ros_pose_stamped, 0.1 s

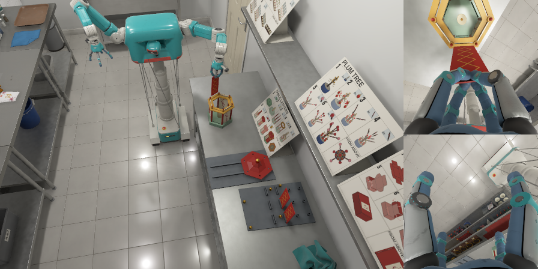R 293 -385 1283, 0 0 -100, 0 100 0, 126, tips 0 -73 123, 72 0 123, 0 72 123, -72 0 123. L 570 383 1242, 4 -12 -99, 95 -29 8, 1, tips 0 7 122, 8 0 122, 0 -7 123, -7 0 122. Base. Camera 1907 43 2451, -58 11 -81, 18 98 0
right_pose: {position: {x: 0.2934, y: -0.3850, z: 1.2833}, orientation: {x: 0.000, y: -1.000, z: 0.000, w: 0.001}}
right_gripper: {position: 0.1261}
right_thumb: {thumb_x: 0.0000, thumb_y: -0.0726, thumb_z: 0.1232}
right_index: {index_x: 0.0724, index_y: 0.0000, index_z: 0.1233}
right_middle: {middle_x: 0.0000, middle_y: 0.0724, middle_z: 0.1233}
right_ring: {ring_x: -0.0724, ring_y: 0.0000, ring_z: 0.1233}
left_pose: {position: {x: 0.5698, y: 0.3834, z: 1.2424}, orientation: {x: 0.802, y: 0.593, z: -0.020, w: 0.062}}
left_gripper: {position: 0.0011}
left_thumb: {thumb_x: 0.0000, thumb_y: 0.0074, thumb_z: 0.1219}
left_index: {index_x: 0.0077, index_y: 0.0000, index_z: 0.1224}
left_middle: {middle_x: 0.0000, middle_y: -0.0071, middle_z: 0.1226}
left_ring: {ring_x: -0.0069, ring_y: 0.0000, ring_z: 0.1224}
base: {forward: 0.0000, left: 0.0000, turn_left: 0.000}

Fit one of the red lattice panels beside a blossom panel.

right_pose: {position: {x: 0.2931, y: -0.3850, z: 1.2834}, orientation: {x: 0.000, y: -1.000, z: 0.000, w: 0.000}}
left_pose: {position: {x: 0.5716, y: 0.3841, z: 1.2239}, orientation: {x: 0.805, y: 0.590, z: -0.018, w: 0.066}}
left_gripper: {position: 0.0000}
left_thumb: {thumb_x: -0.0010, thumb_y: -0.0126, thumb_z: 0.1077}
left_index: {index_x: -0.0218, index_y: 0.0000, index_z: 0.0970}
left_middle: {middle_x: -0.0020, middle_y: 0.0239, middle_z: 0.0956}
left_ring: {ring_x: 0.0231, ring_y: 0.0000, ring_z: 0.0974}
base: {forward: -0.0001, left: 0.0000, turn_left: 0.000}
